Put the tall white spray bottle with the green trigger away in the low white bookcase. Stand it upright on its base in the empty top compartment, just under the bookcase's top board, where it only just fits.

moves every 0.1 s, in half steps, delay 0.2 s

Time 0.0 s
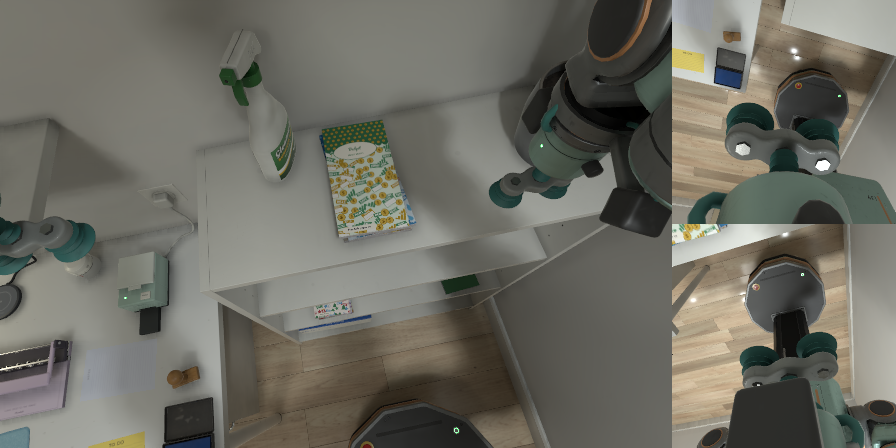C566 R545580295500600500598500519040e586533225 L440558273500600499598500519040e466531198

hold
R497502502500500504500
R490506506501502509500
R481514514502506515500
R471520522505508523500
R464524526504510530500
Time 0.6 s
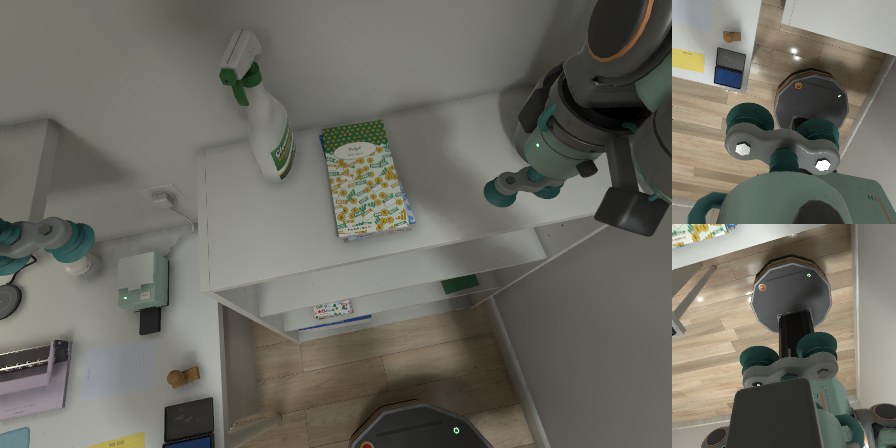C566 R544581296496600500598504518040e587533226 L440558273500600499598500519040e466531198

R459528529504512533500
R456530531504512537500
R454530532505512539500
R454528532506512536500
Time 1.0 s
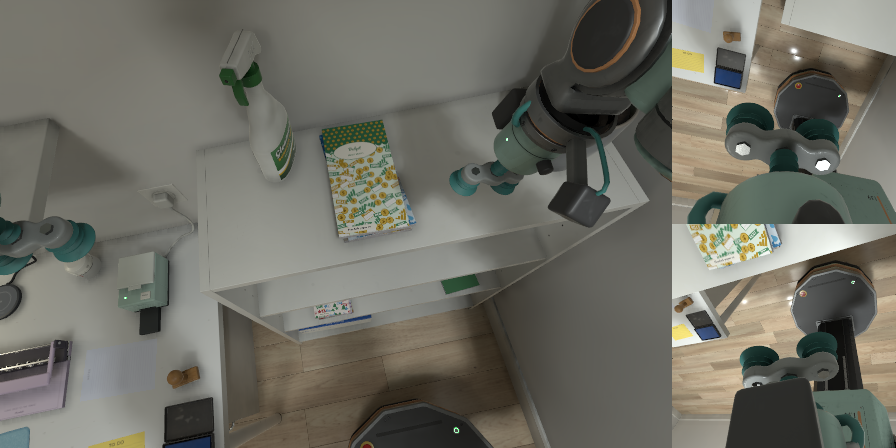C566 R535587302475597504596525510040e597537236 L440558273500600499598500519040e466531198

R453528531506512536500
R453528531505512539500
R456528531505512539500
R456528531505512539500
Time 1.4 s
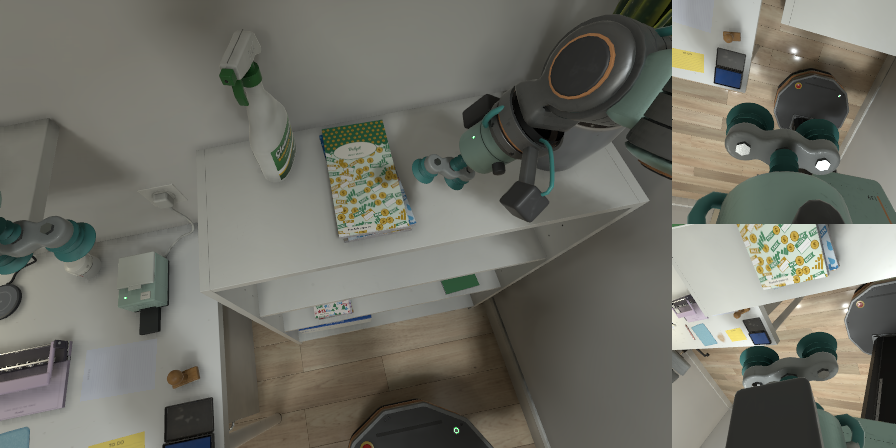C566 R526593308451586511587549503040e609545248 L440558273500600499598500519040e466531198

R453530531506512536500
R453530531506512536500
R453530531505512539500
R453530531505512539500
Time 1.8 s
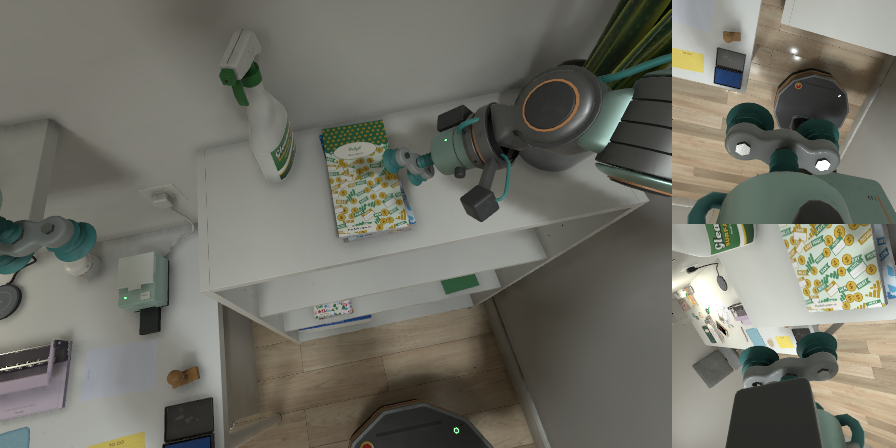C566 R516600315431570519571571498040e615556258 L440558273500600499598500519040e466531198

R456530531507512538500
R455530530506512536500
R453532531506512536500
R453530531507512538500
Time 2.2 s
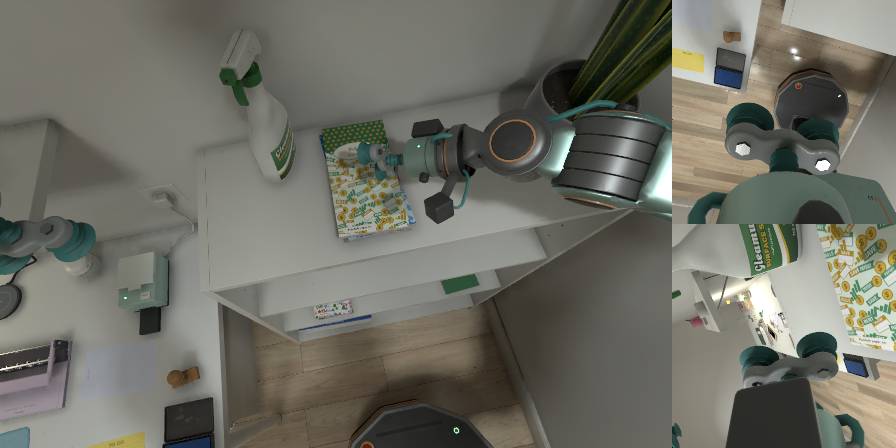C566 R506606322417548529549587495040e617569267 L440558273500600499598500519040e466531198

R453530531505512539500
R457530529505510535500
R462526526505510532500
R470520520504508526500
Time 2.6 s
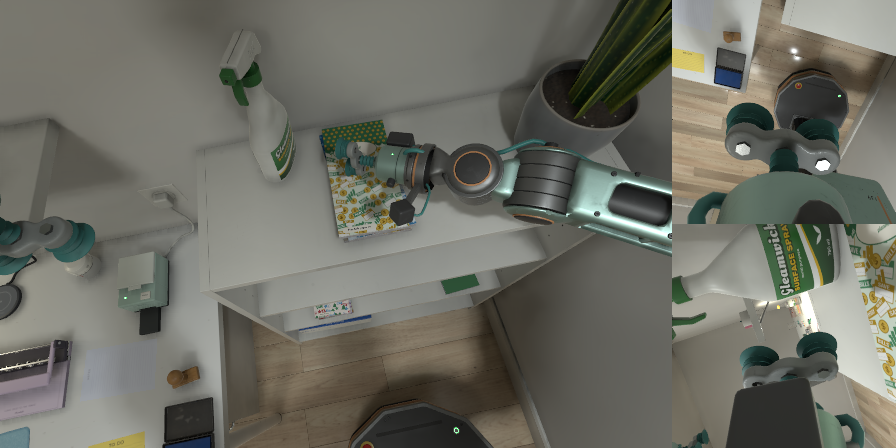C566 R496613329410523538523597495040e614584273 L440558273500600499598500519040e466531198

R479514512503506517500
R490506506502504511500
hold
hold
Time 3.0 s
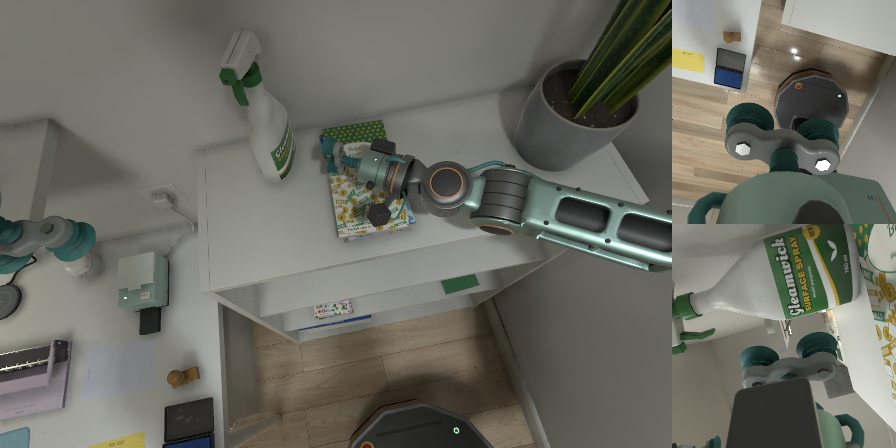C566 R490616333410508543507600496040e608596277 L440558273500600499598500519040e466531198

hold
R497502499
R487508506
R474516511
R458528519
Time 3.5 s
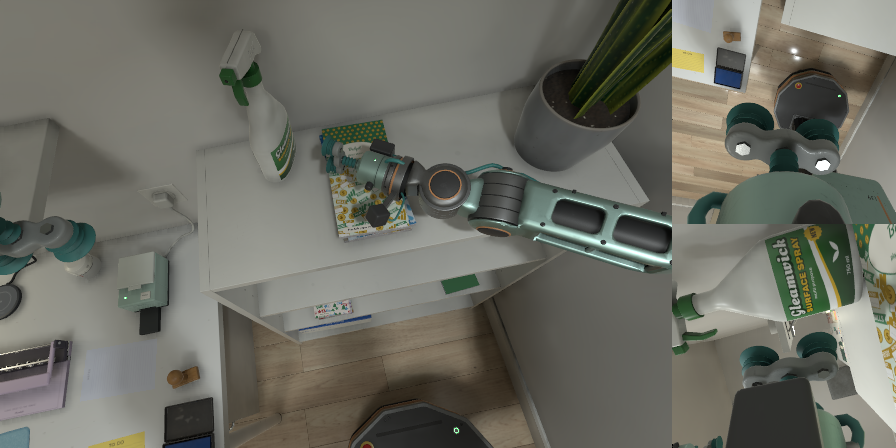C566 R490617333410507543506600497040e607597277 L440558273500600499598500519040e466531198

R446534526500500500460
R440532529500502500500
R442522528
R454510521
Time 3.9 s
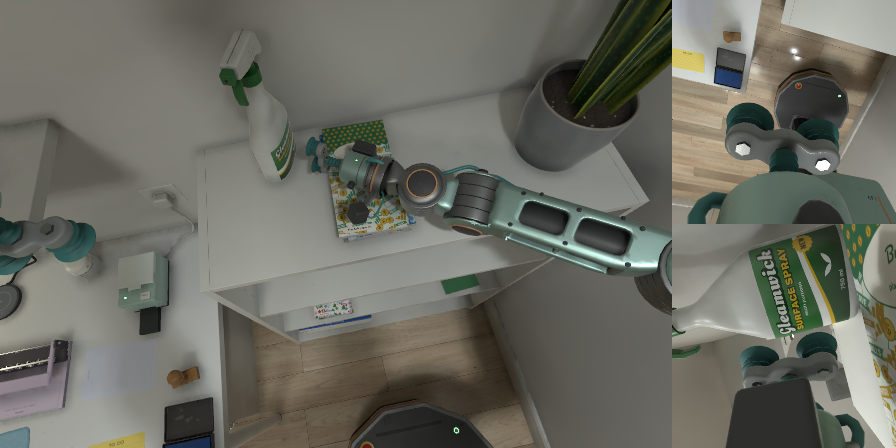C566 R482622337410507543506600497040e597603277 L440558273500600499598500519040e466531198

R469504514
R480500510
R486500508
hold
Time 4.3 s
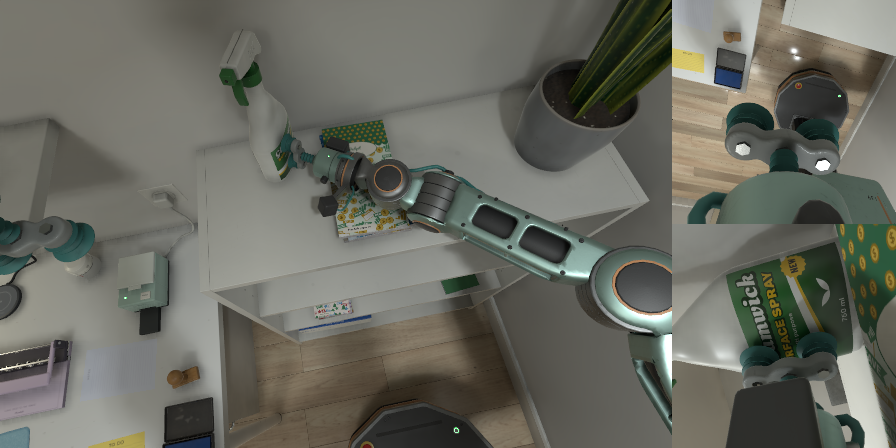C566 R472625342410507543506600497000e582608274 L440558273500600499598500519040e466531198

hold
R500498500
hold
hold
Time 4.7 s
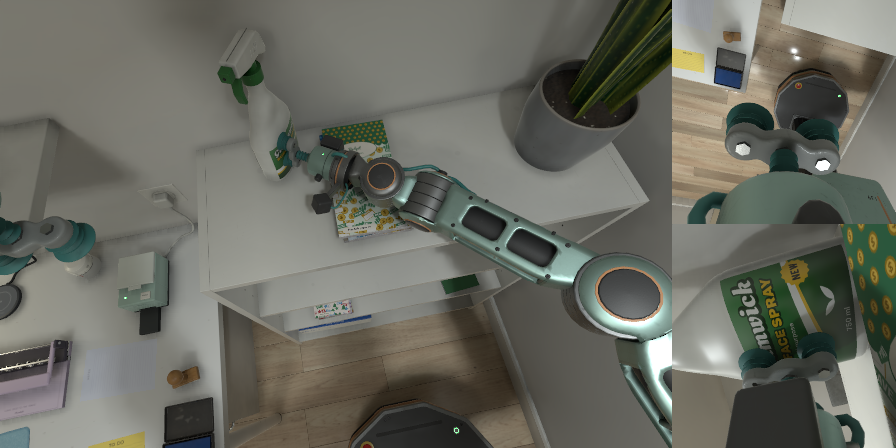C566 R470625343410507543506600497000e579609273 L440558273500600499598500519040e466531198

hold
hold
R498496501
hold
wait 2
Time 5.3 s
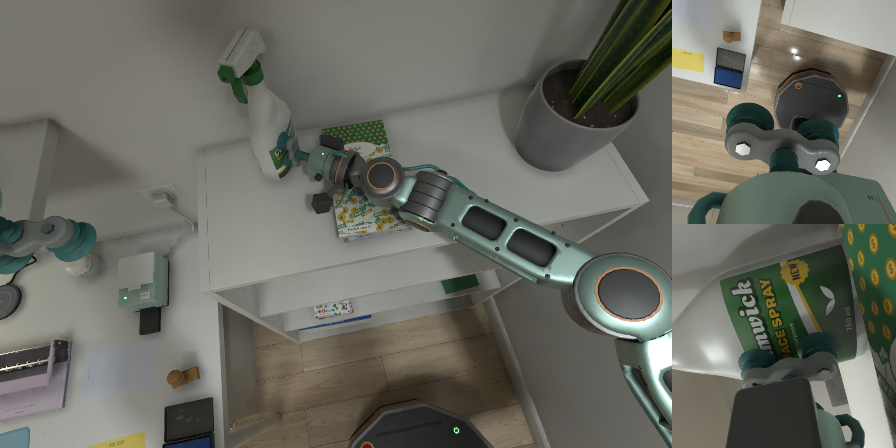C566 R470625343410507544506600496000e579609273 L440558273500600499598500519040e466531198

hold
R499482491
R502468480
R507460454503498501500
R513464424504496502500e560466515
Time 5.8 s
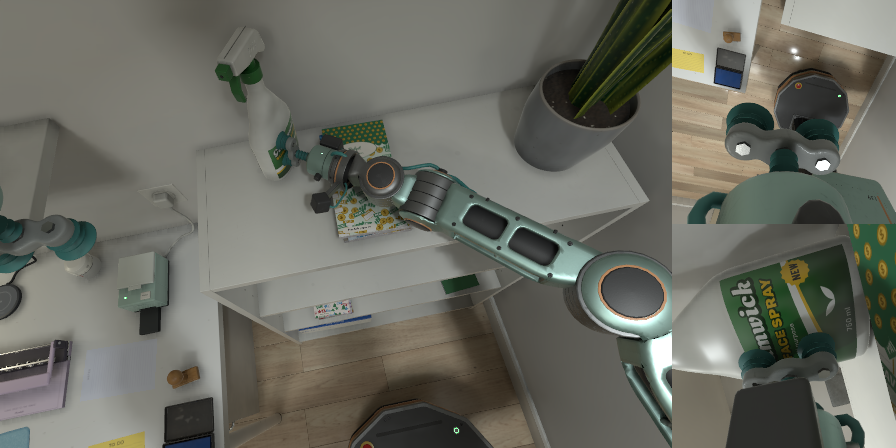C566 R470624342410508544506600496000e579608273 L440559273500600499598500519040e466531198

R517476401504492502500
R518488391501492502500
R515494390501492502500
R512496389501492502500
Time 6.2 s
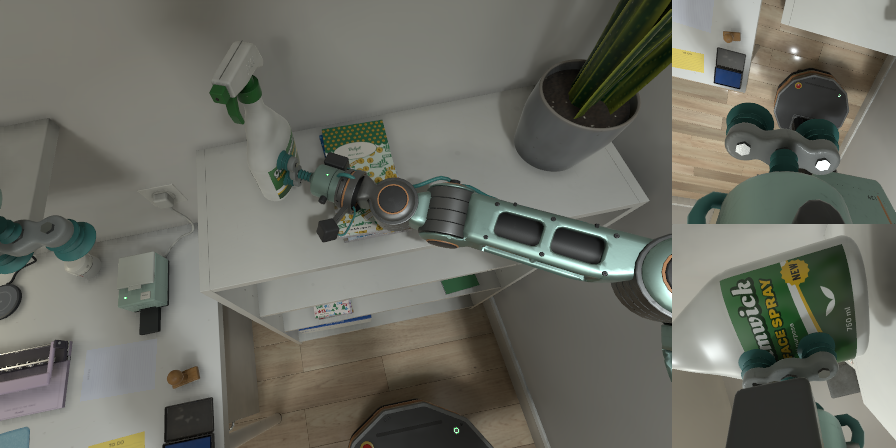C566 R473618325409506541506600497000e591601276 L440558273500600499598500519040e466531198

R514494388501492502500
R513494387501492502500e532492502
R514494388501492502500
R514498388501492502500
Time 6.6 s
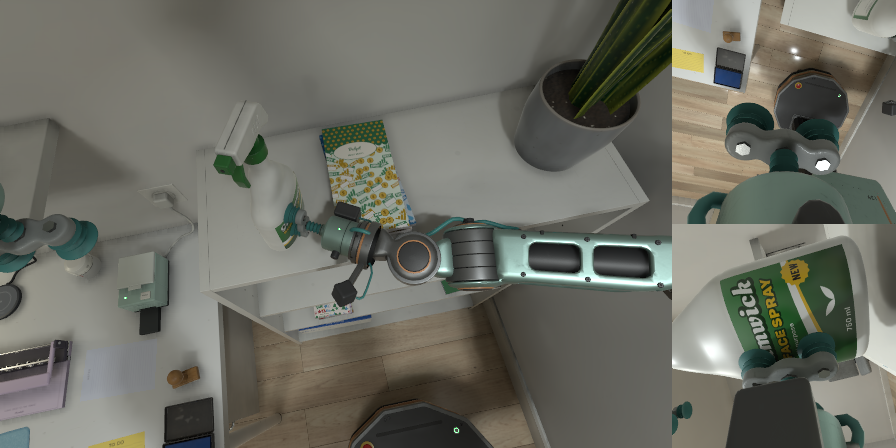C566 R477618302407505536505600498000e601596276 L440558273500600499598500519040e466531198

R516508392502492503500
R519526397501492502500
R525554417
R526578442
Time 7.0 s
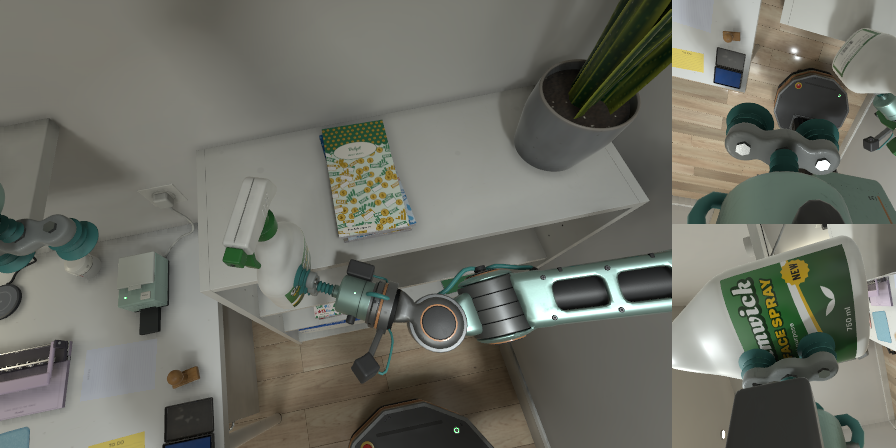C566 R481619279405503531503600499000e605595276 L441558273500600499598500519040e466531198

R525596468e520588509
R524606490
R525610503
R525606506500502500500
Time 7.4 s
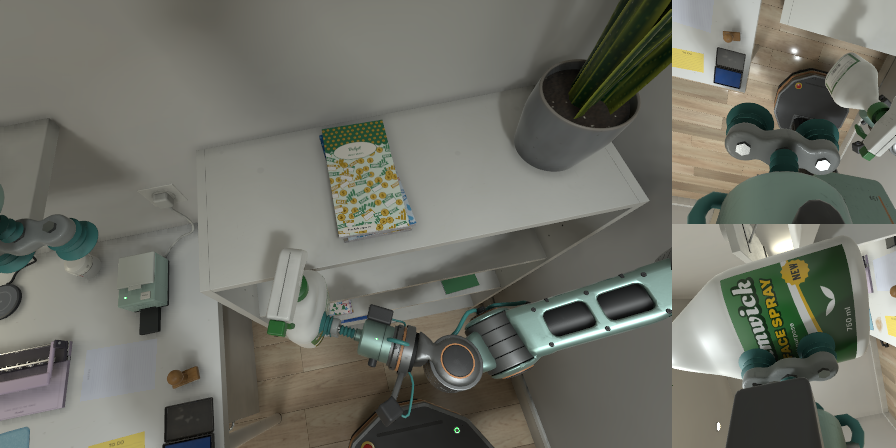C566 R488636268405504530503600498000e606607278 L441558273500600499598500519040e465532198

R526604505
R531604505
R535604507500502500500
R536602509e523576479
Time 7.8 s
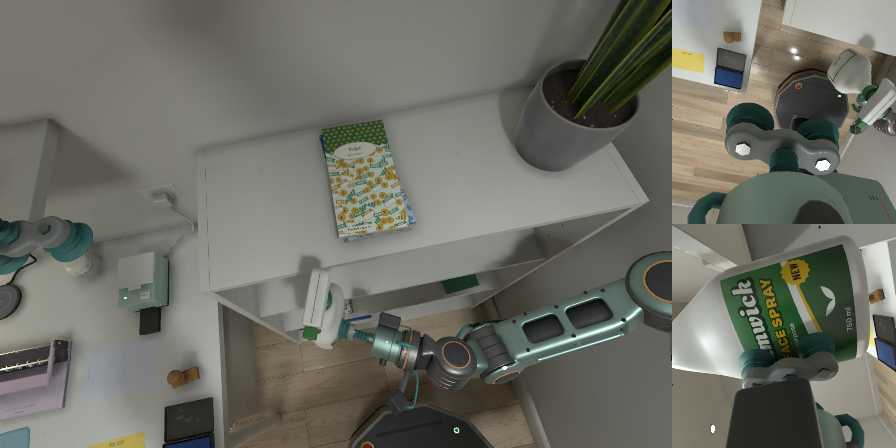C566 R494659269405504530504600498000e610626277 L439559273500600499598500519040e465532198

R536602509
R533602508502502499500 L503498498
R525594506502502499500
R518582503
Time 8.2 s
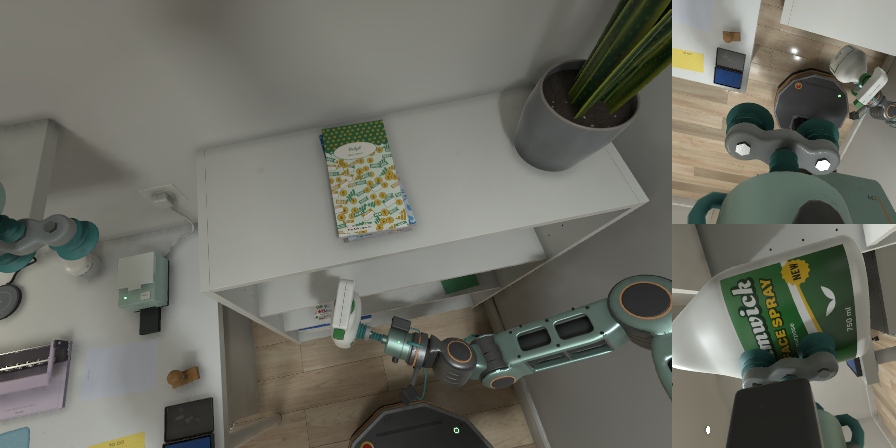C566 R501682271405504531503600498000e614642273 L441558273500600499598500519040e466531198

R515562502500502500500
R513538502
R507516500
hold
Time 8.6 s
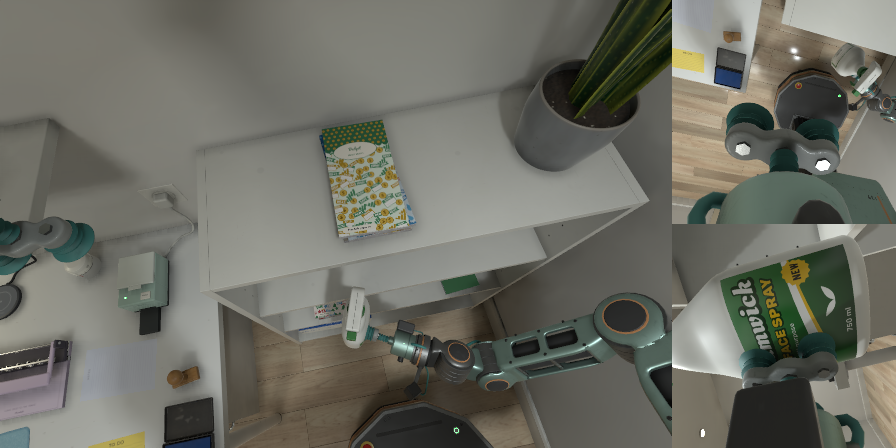C566 R506699272406505532504600498000e615653268 L440559273500600499598500519040e466531198

hold
hold
R497498514
R495500531
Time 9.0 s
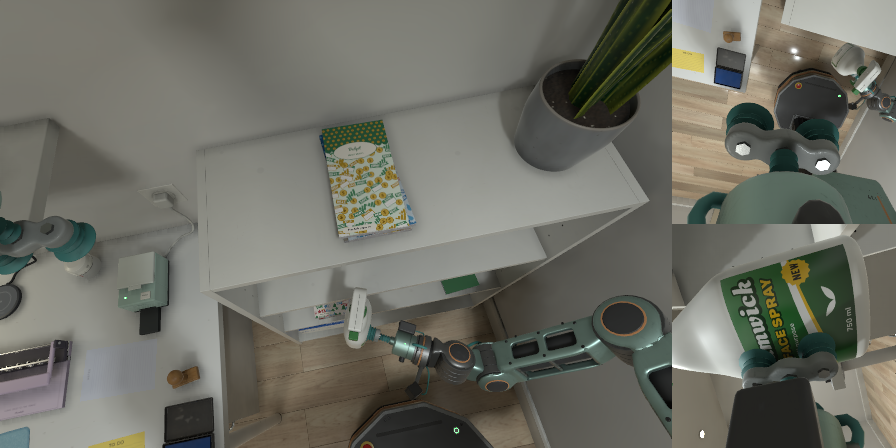C566 R506700272406505533504600498000e615654267 L440558273500600499598500519040e466531198

R490500553
R486500569
R482498586
R481496596
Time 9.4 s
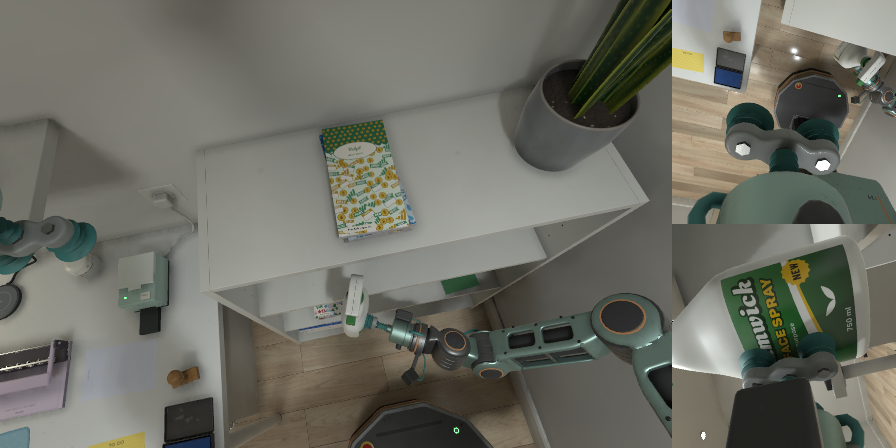C566 R504701281406505532504600498000e614653268 L440558273500600499598500519040e466531198

R483496599
R483498592
R486500577
R489502556
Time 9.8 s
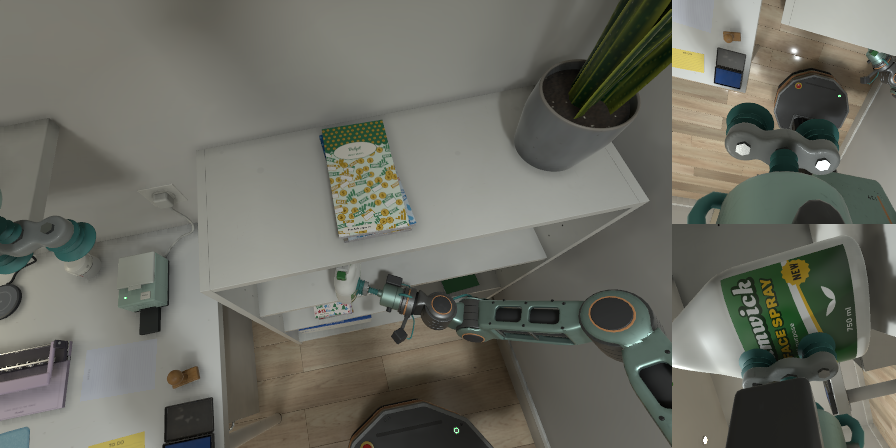C566 R501702301405505532504600497000e608651269 L440558273500600499598500519040e466531198

R495508534
R498510515
R499512505
R498512501
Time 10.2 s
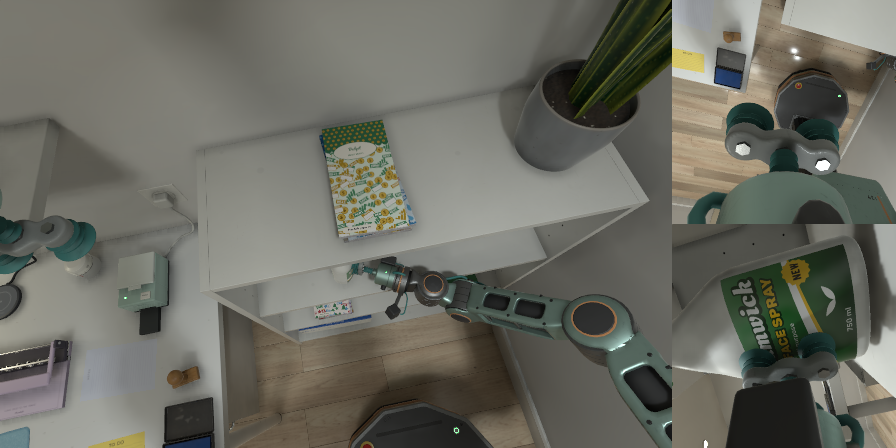C566 R499704312406505532504600498000e601653268 L440558273500600499598500519040e466531198

R500506500503500501500
hold
hold
hold
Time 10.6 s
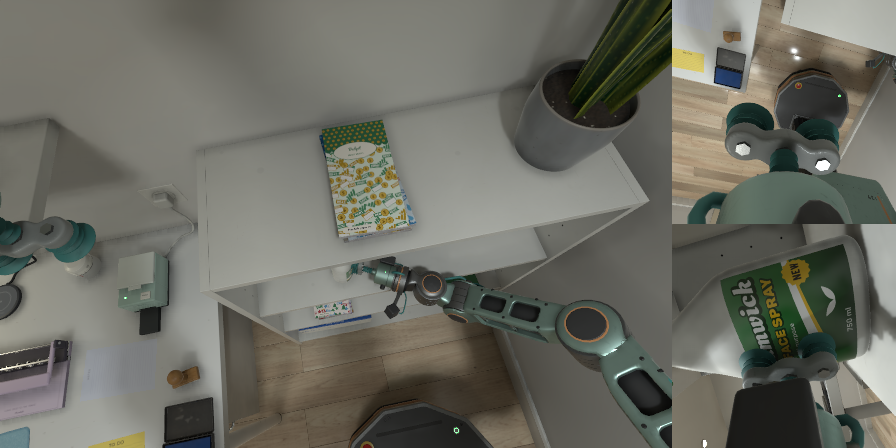C566 R498705313406504533504600499000e600656266 L440558273500600499598500519040e466531198

R499502498499500498530
R502498499
R515496493
R527496486e536496506
R540494473
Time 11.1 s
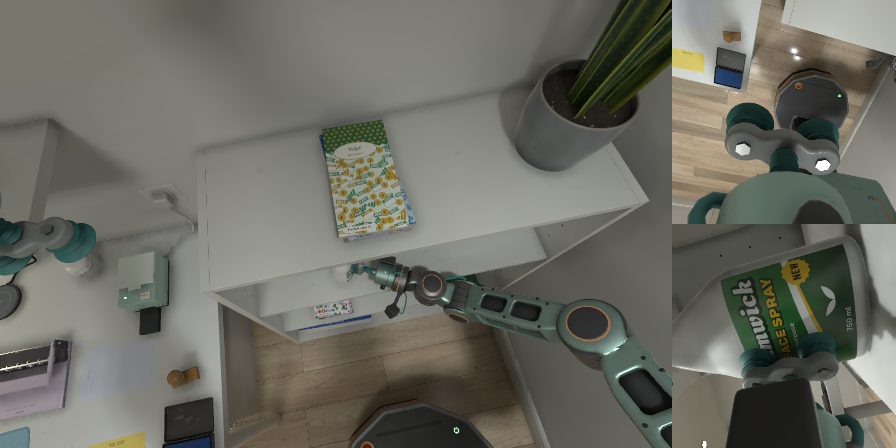C566 R499705312406505533504600498040e600655266 L440558273500600499598500519040e466531198

R550492458
R551490438501500502500
R547492423
R537492426
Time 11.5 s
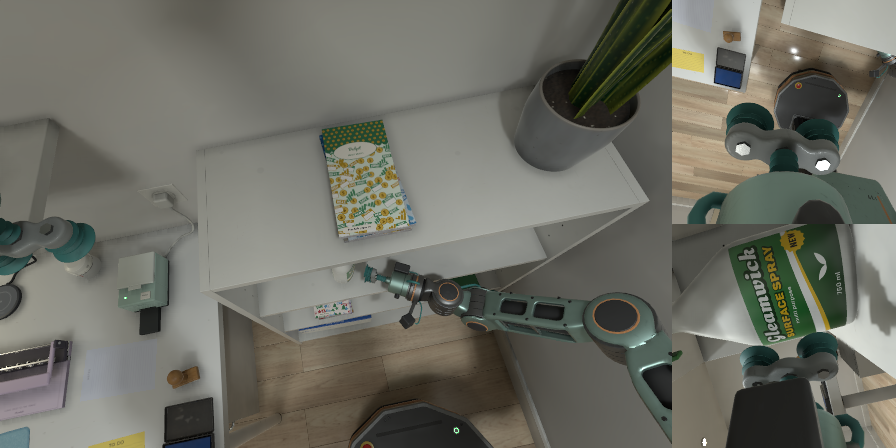C566 R508704305406505533504600498040e610653268 L440558273500600499598500519040e466531198

R530494437
R523496453
R516498469
R507498484
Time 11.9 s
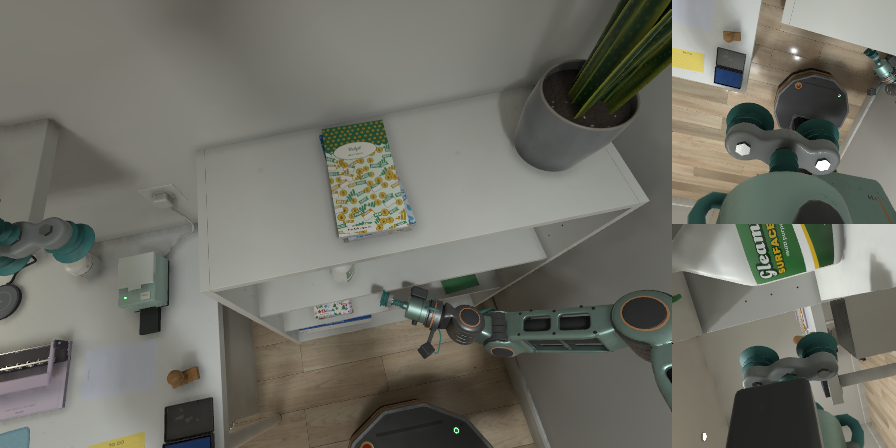C566 R516702290406504533504600498040e620650269 L440558273500600499598500519040e466531198

hold
hold
hold
hold
hold
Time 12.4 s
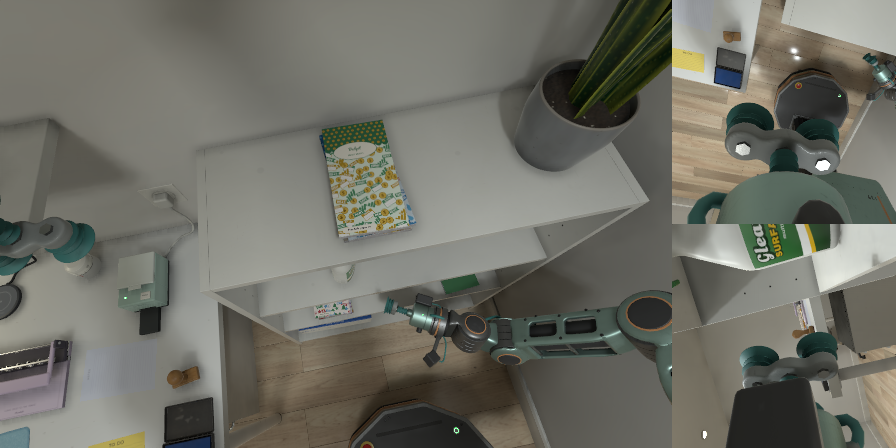C566 R517702287406504533504600498040e623650268 L440558273500600499598500519040e466531198

hold
R500502500
hold
hold
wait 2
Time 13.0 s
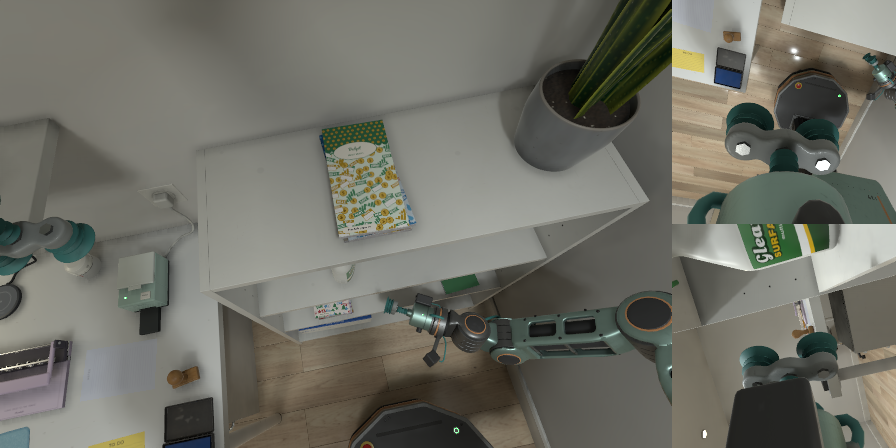C566 R517702287406504533504600498040e623650268 L440558273500600499598500519040e466531198

hold
hold
hold
hold
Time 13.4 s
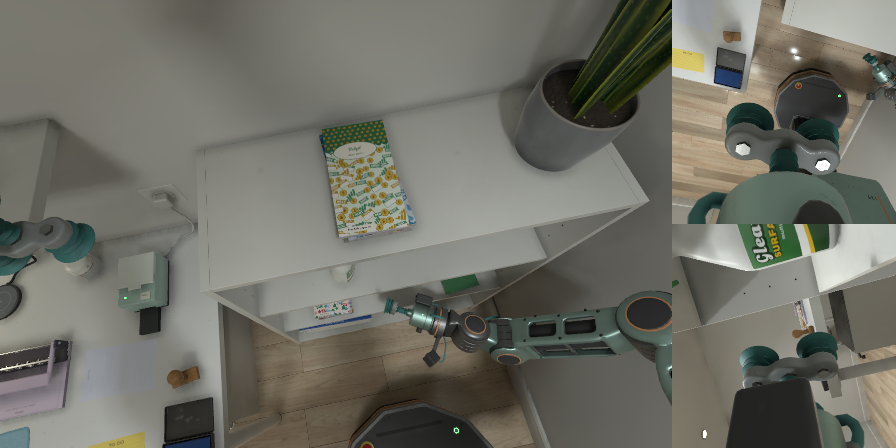C566 R517702287406504533504600498040e623650268 L440558273500600499598500519040e466531198

hold
hold
hold
hold
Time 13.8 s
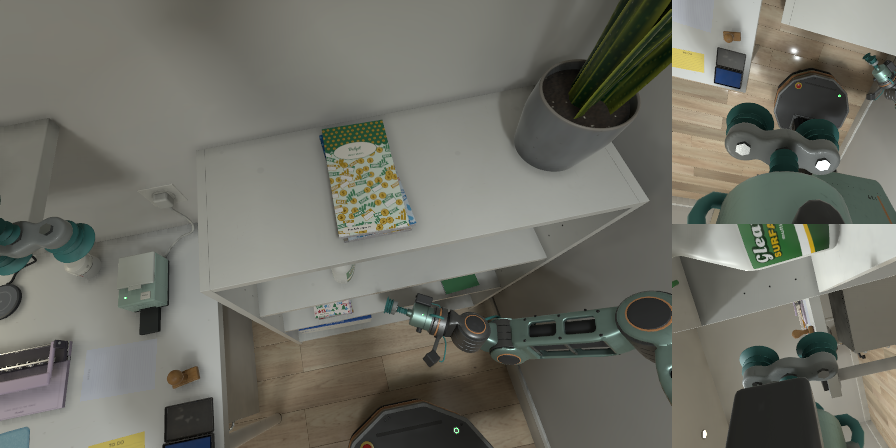C566 R517702287406504533504600498040e623650268 L440558273500600499598500519040e466531198

done
